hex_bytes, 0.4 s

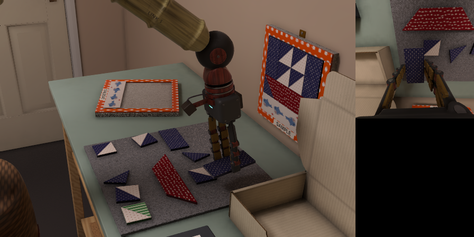R 124 563 875, 16 99 1, -39 5 92, 56. Base. Camera 653, 0 46 89, 100 0 0

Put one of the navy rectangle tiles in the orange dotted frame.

7AFB9264083D4A68C9A63800800800
